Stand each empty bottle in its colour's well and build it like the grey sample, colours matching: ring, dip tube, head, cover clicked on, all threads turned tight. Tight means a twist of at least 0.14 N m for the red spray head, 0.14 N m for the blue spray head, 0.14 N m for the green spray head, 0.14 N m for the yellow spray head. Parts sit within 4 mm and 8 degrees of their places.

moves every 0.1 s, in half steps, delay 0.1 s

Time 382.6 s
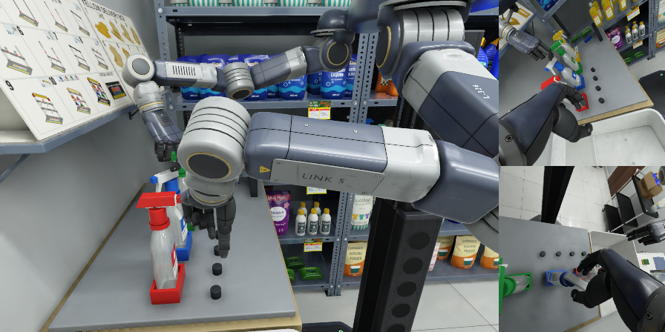C521 R443563419477596515581527448037t515520624i524573625m507573626r490540566l479539560e490515469 L485571344500600500529500404038t515480624i523427625m506427625r490459566l479461560e563530303

hold
R504514502499502502500t500504500i500496500m500495500
R506530502499504502500t500505500i500495500m500494500
R505534504t500505500m500494500
R503528503t500504500i500495500m500494500
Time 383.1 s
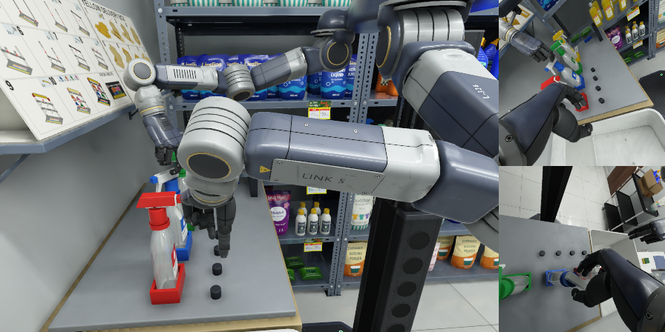C521 R443566419476596515580528447031t515523624i524570625m507569626r490540566l479539560e490517470 L485571344500600500529500404038t515480624i523427625m506427625r490459566l479461560e563530303

R503516503t500504500i500495500m500494500
R503506503500504500500t500504500i500495500m500494500
R502502501500524500500t500504500i500495500m500494500
R502500501500548500500t500499500i500495500m500494500
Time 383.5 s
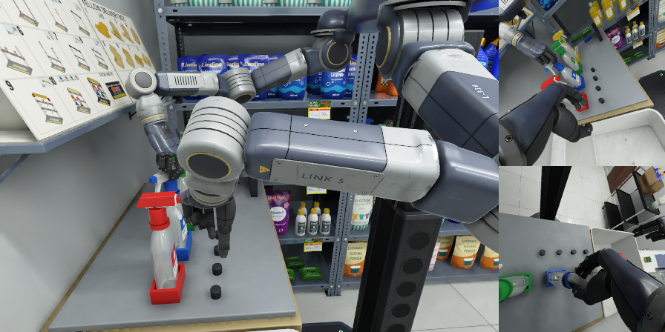C521 R443570419477596515579528446020t515528624i524563625m507562626r490540566l479539560e491519469 L485571344500600500529500404038t515480624i523427625m506427625r490459566l479461560e563530303

R501500503500574500500i500495500m500499499
R499500502500594500500i500495500e511528544
R499500502500602500500t501502500i500495500
R499500502499602502500i500495500
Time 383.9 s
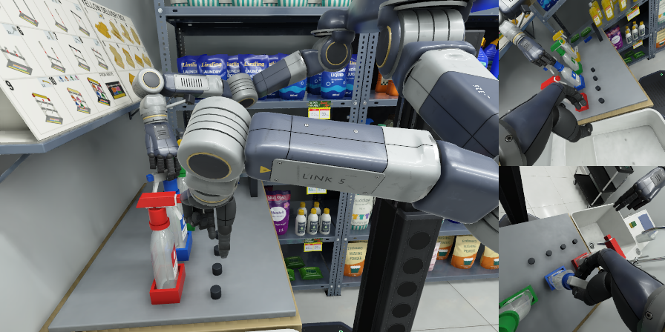C521 R443571419487596525542528414018t514525625i524557625m507560626r490540566l479539560e493524476 L485571344500600500529500404038t515480624i523427625m506427625r490459566l479461560e563530303

R499500502499604502500t501507499i499498499m499497499
R499500502500604500500t502519495i498495497m499492497r500500498l500500498
R499500502500604500500t504529490i497490495m499488494r500500497e514520519
R498500504500604500500t504530489i497487494m499486493r500500497l501500497
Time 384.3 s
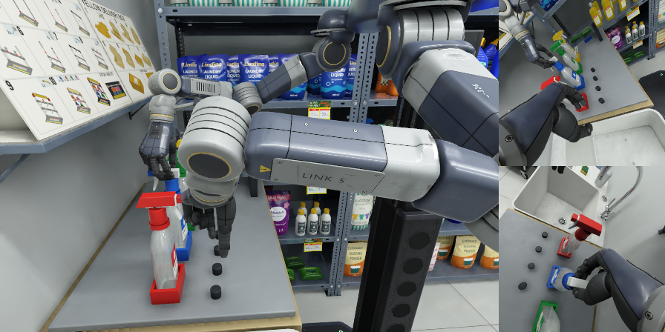C521 R443571419508596527469528409016t514527625i524556625m506561625r490540565l479539559e497531483 L485571344500600500529500404038t515480624i523427625m506427625r490459566l479461560e563530303

R499500506500602500500i497486494m499485493r500500497
R501498507500602500500r500500497l501501498
R502498505500604500500r500500497l500500498
R502500505500604500500r500500497l500500498e498502473
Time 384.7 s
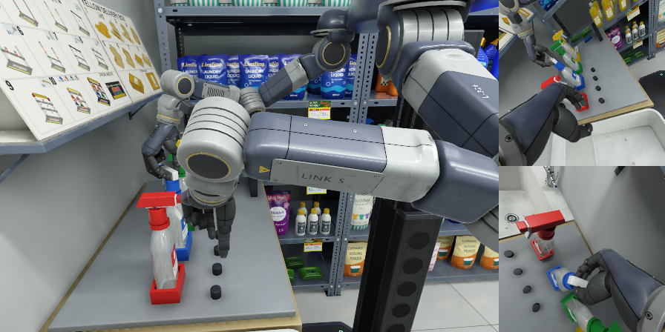C521 R443571419524596513414528456014t514529624i523556625m506560625r490540562l479540556e499535484 L485571344500600500529500404038t515480624i523427625m506427625r490459566l479461560e563530303

R502500505500604500500
R504498506500602500500r500501497l500501498
R505500504501592498500
R505500504501576498500e492488462
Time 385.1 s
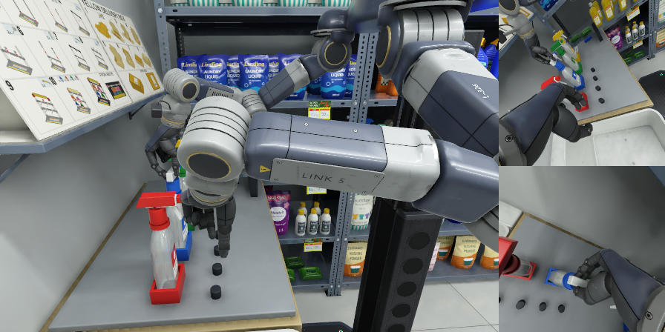C521 R443571419526596492408527529014t514529624i522556625m506560625r490540559l479540553e499536477 L485571344500600500529500404038t515480624i523427625m506427625r490459566l479461560e563530303

R505498504500546500500r500501499l500501498
hold
hold
Rt503528489r499501499
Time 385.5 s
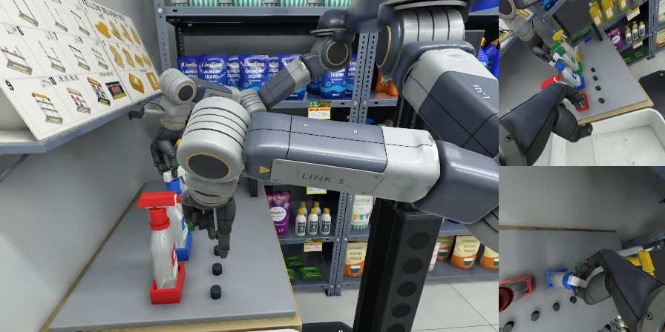C521 R443571419521596484425527560014t514529624i522556625m506560625r490541557l478541551e499535473 L485571344500600500529500404038t515480624i523427625m506427625r490459566l479461560e563530303

Rt502521493i499489496m500489495
R502496501t500507499i500496499m500496499r500501500
Rt500499500i500501500m500501500r501499501
R504494502t500498500i499502500m499502500
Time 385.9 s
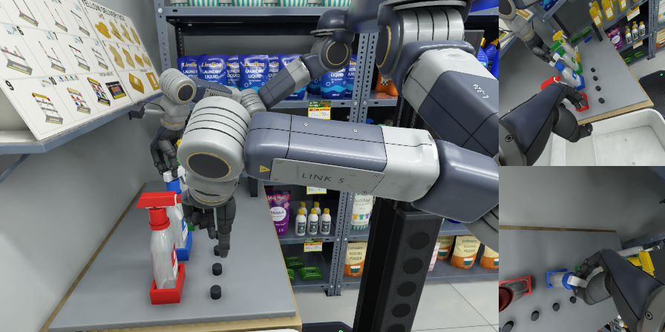C521 R443571419521596484425527560015t514528624i523556625m507560625r490542556l478541551e498535472 L485571344500600500529500404038t515480624i523427625m506427625r490459566l479461560e563530303

R503492503t500498500i499503500m500503500
R503480503t500497500i499504500m500504500
R503470503498496499500t501491500i500514500m500510500r500499502l500499504
R502466501498478499500t501495500i501513500m500509500r499499506l500499503
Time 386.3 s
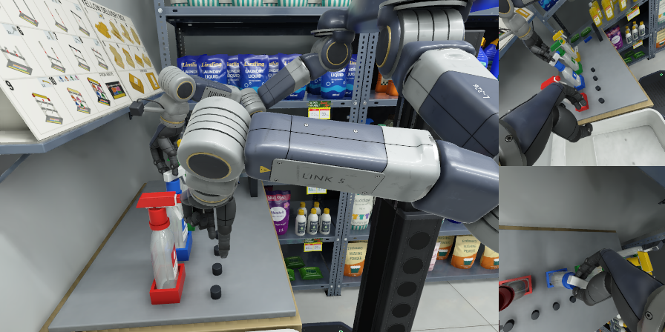C521 R443569419521596484425527560021t514525625i522560625m506564626r491541557l478541551e498534472 L485571344500600500529500404038t515480624i523427625m506427625r490459566l479461560e563530303

R500470500500452500500l501498506
R500482500500426500500l500500503
R503494499500408500500t500501500r500500502l500500503e498496540
R503498499500398500500r500500502l500500502
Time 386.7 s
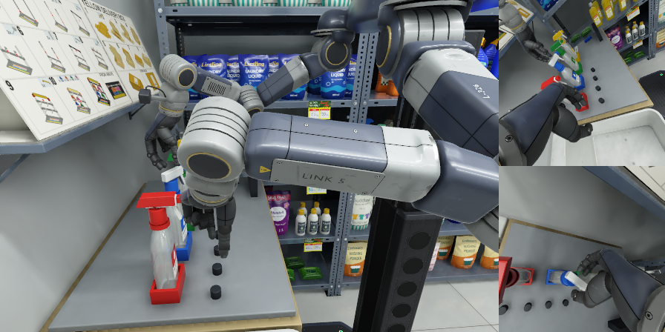C521 R443563419526596491409528531037t515520624i523573625m506572626r490540563l479540556e497533476 L485571344500600500529500404038t515480624i523427625m506427625r490459566l479461560e563530303

R503498499500396500500r500500502
R504498500500398500500r500500502
R504500500500398500500l500500501
R504498500500398500500e493482510
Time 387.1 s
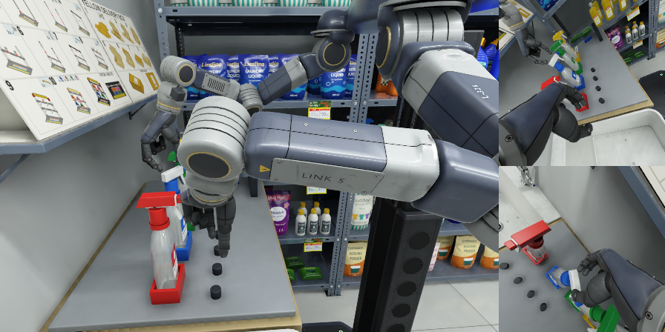C521 R443563419525596513413528459037t515521625i523573625m506572626r490540565l478540558e497532483 L485571344500600500529500404038t515480624i523427625m506427625r490459566l479461560e563530303

R506498501500396500500
R506500501500396500500l501499501
R506500501498398499500
R506498502497398501500
